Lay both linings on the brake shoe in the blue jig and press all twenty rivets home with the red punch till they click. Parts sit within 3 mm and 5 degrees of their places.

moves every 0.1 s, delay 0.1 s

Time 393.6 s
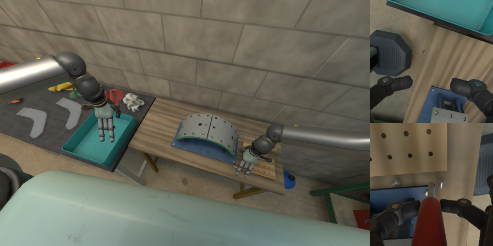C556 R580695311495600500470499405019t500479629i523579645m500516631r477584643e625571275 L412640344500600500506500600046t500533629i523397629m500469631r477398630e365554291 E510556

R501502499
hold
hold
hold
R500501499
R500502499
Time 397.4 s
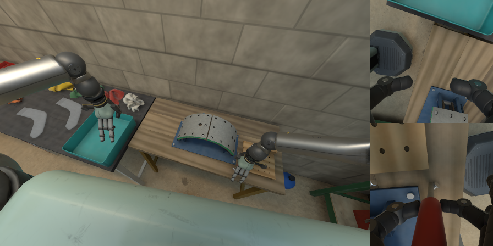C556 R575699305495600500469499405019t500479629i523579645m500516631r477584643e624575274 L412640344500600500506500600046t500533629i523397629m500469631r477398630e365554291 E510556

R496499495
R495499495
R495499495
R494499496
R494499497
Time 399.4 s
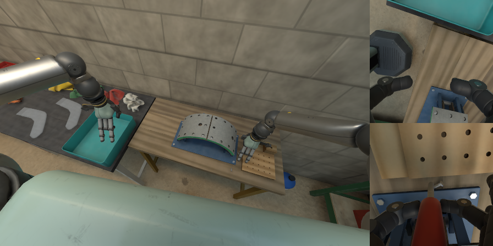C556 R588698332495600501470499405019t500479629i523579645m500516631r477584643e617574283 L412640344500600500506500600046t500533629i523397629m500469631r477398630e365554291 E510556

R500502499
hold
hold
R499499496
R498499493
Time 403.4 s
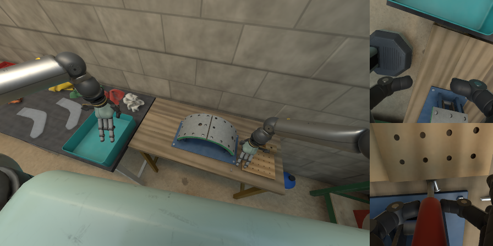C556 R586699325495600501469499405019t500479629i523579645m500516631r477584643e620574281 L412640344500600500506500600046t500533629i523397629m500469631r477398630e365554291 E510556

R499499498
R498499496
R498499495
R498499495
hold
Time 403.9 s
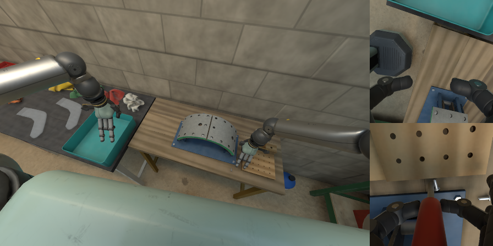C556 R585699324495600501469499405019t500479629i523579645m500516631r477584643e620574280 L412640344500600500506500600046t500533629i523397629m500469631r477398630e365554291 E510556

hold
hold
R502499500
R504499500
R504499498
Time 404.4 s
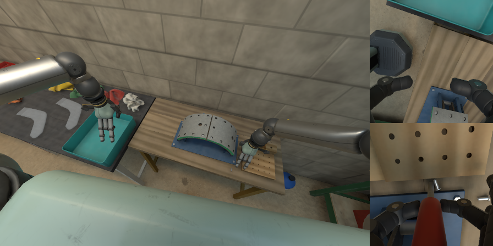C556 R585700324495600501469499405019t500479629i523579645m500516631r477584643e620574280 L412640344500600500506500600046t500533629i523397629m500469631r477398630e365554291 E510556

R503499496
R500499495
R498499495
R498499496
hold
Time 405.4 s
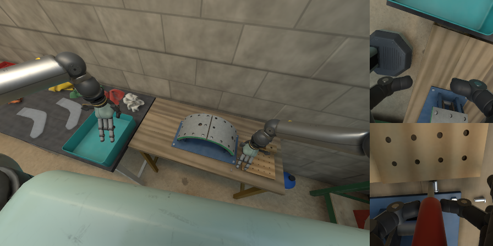C556 R585698323495600501469499405019t500480629i523580644m500517632r477584643e622573279 L412640344500600500506500600046t500533629i523397629m500469631r477398630e365554291 E510556

R514471505500510500500
R527467506499520500500
R537471507499528500500
R542477508499533499500
R545483508499535499500
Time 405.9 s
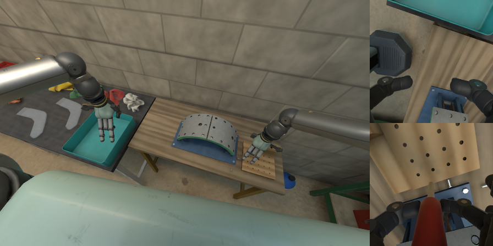C556 R600683327497600501435499424019t500480629i523577645m500517632r477584643e628566272 L412640344500600500506500600046t500533629i523397629m500469631r477398630e365554291 E510556

R545486509499535499500e504495496
R544491509499534499500
R544495510499534498500
R544500508499534498500
R540502508499531499500
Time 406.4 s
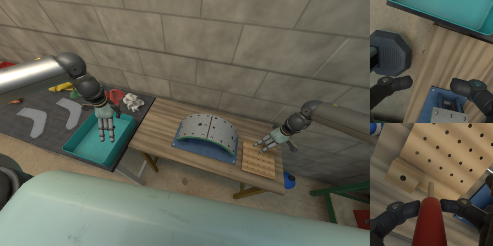C556 R624680332500600500402500479019t500480629i523577645m500517632r477584643e629566270 L412641344500600500506500600046t500533629i523397629m500469631r477398630e365554291 E510556

R530506506500524499500
R518509503500515499500
R508506501500507499500
hold
R500498499
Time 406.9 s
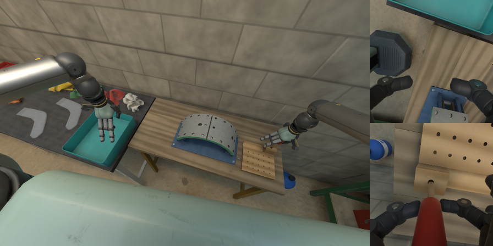C556 R634683334501600499400501505019t500480629i523577645m500517632r477584643e627569273 L412641344500600500506500600046t500533629i523397629m500469631r477398630e365554291 E510556

hold
R500499499
R500502499
R500504499
R500504499
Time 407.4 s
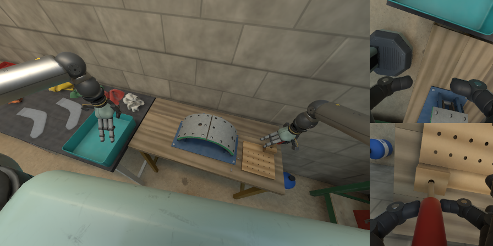C556 R634684334501600499400501504019t500480629i523577645m500517632r477584643e626570273 L412640344500600500506500600046t500533629i523397629m500469631r477398630e365554291 E510556

R500504499
R500505500
R500505501
R500504500
R500504499
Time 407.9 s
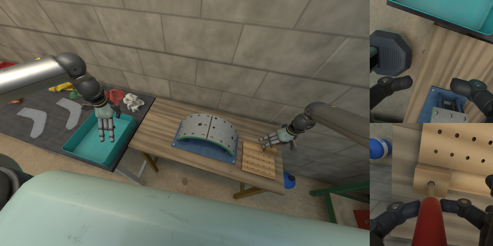C556 R634687335501600499400501504019t500480629i523577645m500517632r477584643e625572275 L412641344500600500506500600046t500533629i523397629m500469631r477398630e365554291 E510556

hold
R500500499
R500499499
hold
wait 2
R499507499
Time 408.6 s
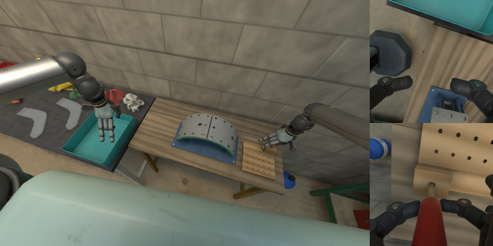C556 R634688335501600499400501504019t500480629i523577645m500517632r477584643e625572275 L412641344500600500506500600046t500533629i523397629m500469631r477398630e365554291 E510556

R499515498
R499518498
R501515499
R500511499
R500505498
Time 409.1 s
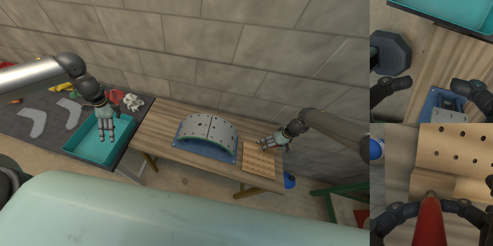C556 R634697335501600499400501504019t500480629i523577645m500517632r477584643e621578277 L412641344500600500506500600046t500533629i523397629m500469631r477398630e365554291 E510556

R499502498
hold
hold
R500499499
Rt500503498m500493497r500504498
Rt500501499m500498499r500501499
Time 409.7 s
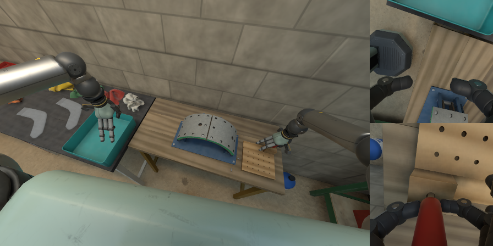C556 R634697335501600499400501504019t500480629i523577645m500517632r477585643e620578278 L412641344500600500506500600046t500533629i523397629m500469631r477398630e365554291 E510556

Rt500499500m500501500r500499500
Rr500499501
R500499499t500499500
Rt500499500m500501500
Rt500497500i500505498m500504499r500503499
Rt500493500i500511495m500508499r500508495
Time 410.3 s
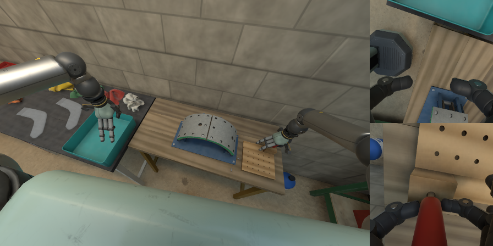C556 R634697335501600499400501504024t500478629i523578644m500519632r477586642e620578278 L412641344500600500506500600046t500533629i523397629m500469631r477398630e365554291 E510556

R500498498t500490501i500516491m500510499r500512492
R500492498t500490501i500516490m500509499r500508494
R500484498t500494500i500512491r500510492
R499475498t500498499i500509493
R499468499r500506495e511479494
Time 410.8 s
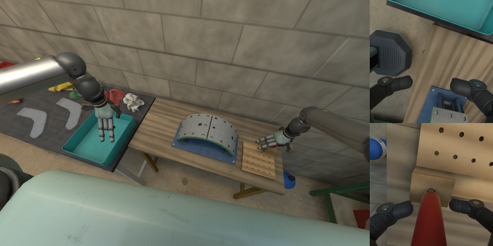C556 R634691335501600500400501504045t500468629i523599632m500530631r477599632e624574275 L412641344500600500506500600046t500533629i523397629m500469631r477398630e365554291 E510556

R499457499i500504497r500503497e513473492
R499450499r500502498e513474491
R499457498e509478492
R499471498
R500485499
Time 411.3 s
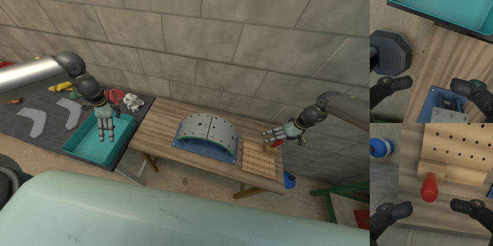C556 R634669335501600500400501504045t500468628i523603629m500531631r477602629e631561270 L412640344500600500506500600046t500533629i523397629m500469631r477398630e365554291 E510556

hold
R500499499
hold
hold
R490496493500501500500t500502501m500499500
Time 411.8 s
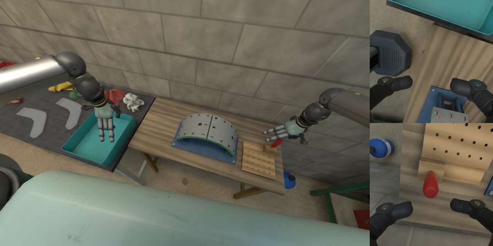C556 R634668335501600499400501504045t500468628i523603629m500531631r477602629e631561270 L412640344500600500506500600046t500533629i523397629m500469631r477398630e365554291 E510556

R478495487t500506501m500496500
R463503477501502500500t500506500m500492500
R452512467500503500500t500505500
R446515462500503500500t500504500m500495500
R445513461500503501500m500495500
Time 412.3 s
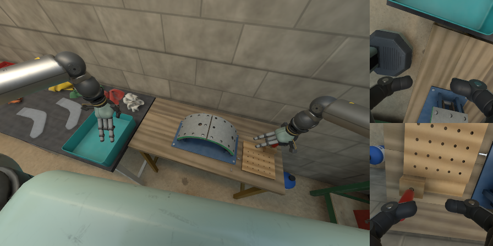C556 R613671322501600500400502509032t500474629i523603629m500523631r477602629e635563262 L412640344500600500506500600046t500533629i523397629m500469631r477398630e365554291 E510556

R446514461500503501500e501508495
R446516463500503501500t500503500e497510502
R446522468500503501500t500503500e491517511
R447530474500503500500t500500499m500498499e485524519
R451539485500503500500t500502498i500497502m500495498r500497503e478531525
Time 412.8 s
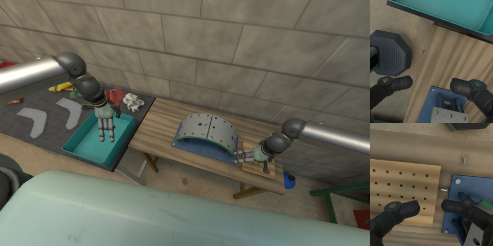C556 R583683304501600500401501515025t500477629i523603629m500519631r477602629e632571265 L412640344500600500506500600046t500533629i523397629m500469631r477398630e365554291 E510556

R457545496500503501500t500502500i500500499m500500501r500501500e473534526
R468545503500502501500t500502499i500499500m500498499r500499500e473531523
R479539506t500501501i500502498m500502501r500501499
R490529504t500501500i500501500r500502498
R497521501i500501499
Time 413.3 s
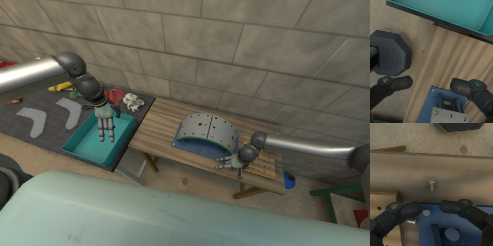C556 R568704305500600499402500518022t500479629i523602629m500518630r477600632e619586275 L412640344500600500506500600046t500533629i523397629m500469631r477398630e366554291 E510556

R501511500
R501503499m500501500
hold
Ri500500501
hold
Ri500500501
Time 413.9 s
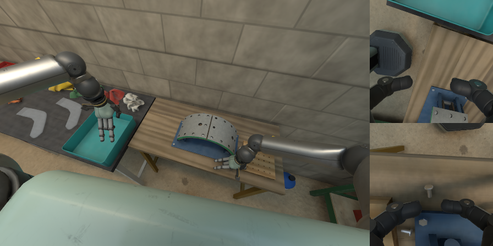C556 R568707305500600500402500518023t500479629i523603629m500519631r477601631e618588275 L412640344500600500506500600046t500533629i523397629m500469631r477398630e365554291 E510556

hold
R501501499500501500500
R501504499i500501499
R501505498
R501505498
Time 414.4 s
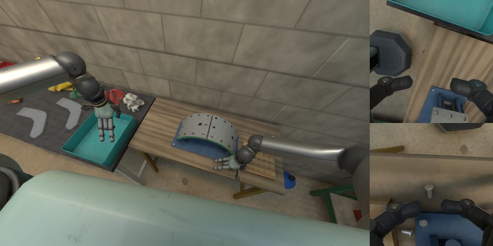C556 R568708305500600500402500519023t500479629i523601630m500520631r477601631e618588275 L412640344500600500506500600046t500533629i523397629m500469631r477398630e365554291 E510556

R501505498
R500505498
R500505498
R501504499
R501504499
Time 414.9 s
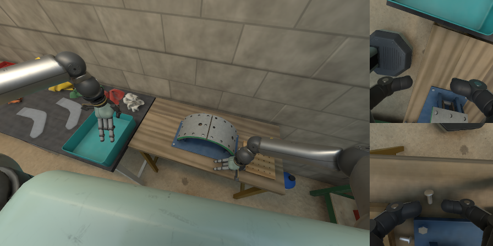C556 R568711305500600500402500519023t500479629i523601630m500520631r477601631e617590275 L412640344500600500506500600046t500533629i523397629m500469631r477398630e365554291 E510556

R501504499
R501504499
R500504499
R500504499
R501499499r500502499
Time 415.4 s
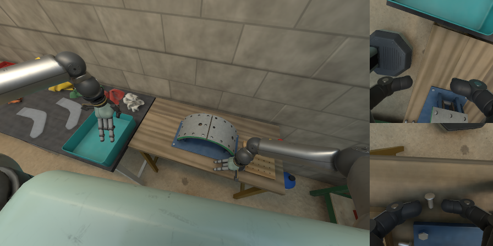C556 R568714305500600500402500519022t500479629i523601630m500519630r477601631e616591275 L412640344500600500506500600046t500533629i523397629m500469631r477398630e365554291 E510556

R501499499r500502498
Ri500502498
Rr500501499
hold
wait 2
Rt500504500m500496500
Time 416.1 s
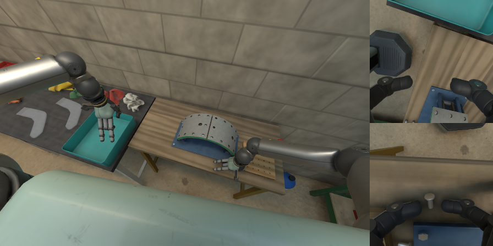C556 R568714305500600500402500519023t500479629i523601630m500519630r477603629e616591275 L412640344500600500506500600046t500533629i523397629m500469631r477398630e365554291 E510556

Rt500505500i500501499m500495500
hold
Rt500503500m500495500
Rt500503500m500495500
Rt500503500m500495500
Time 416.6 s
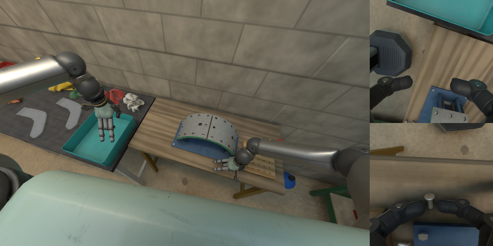C556 R568714305500600500402500519011t500484629i523601631m500513630r477603629e616591275 L412640344500600500506500600046t500533629i523397629m500469631r477398630e366554291 E510556

Rt500504500m500495500
Rt500504500m500495500
Rt500504500m500495500
Rt500504500m500496500
Rt500500499m500499499
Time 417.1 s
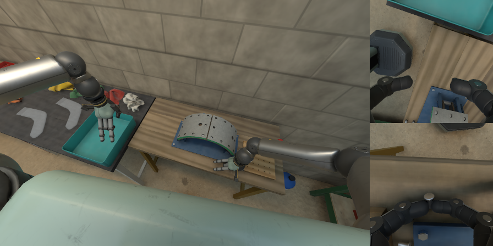C556 R568713305500600500402500519001t500488629i523601631m500507631r477603629e616591275 L412640344500600500506500600046t500533629i523397629m500469631r477398630e366554291 E510556

R500501499t500501498i500499500m500496497r500497503
Rt500502498i500497503m500495497r500494505
Rt500503498i500495504r500494505
Ri500495504r500494505
Ri500494505r500494505
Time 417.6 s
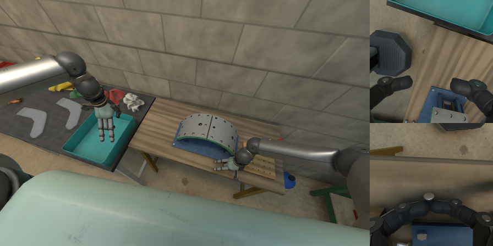C556 R568713305499600500402499519000t500488628i523599632m500506630r477599632e616591275 L412640344500600500506500600046t500533629i523397629m500469631r477398630e366554291 E510556

R502500498i500494505r500494505
hold
hold
Rt500504499i500494504m500494497r500495504
Ri500494505r500494504
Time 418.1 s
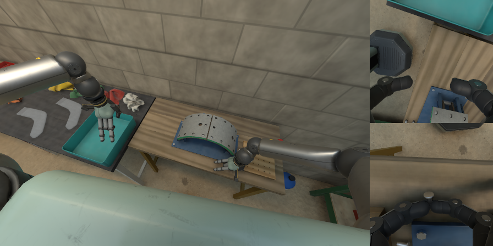C556 R567713305499600500402499519000t500488629i523596635m500506631r477596635e617591274 L412640344500600500506500600046t500533629i523397629m500469631r477398630e366554291 E510556

hold
R501500499500500500500i500493505m500493496r500494505
Rt500505497m500491494r500493505
R503501498500500498500i500494504r500493504
R504500498500500497500t500506497i500494504m500490494r500493504
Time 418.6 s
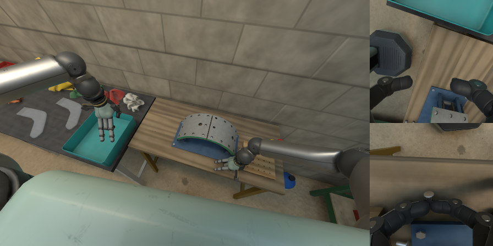C556 R567713305498600500402498519000t500489629i523593637m500506631r477593637e617591274 L412640344500600500506500600046t500533629i523397629m500469631r477398630e366554291 E510556

R503498498r500493504
R502495498
R502493498i500494504r500493504
R501490499t500506496r500493504
R500488500r500493504
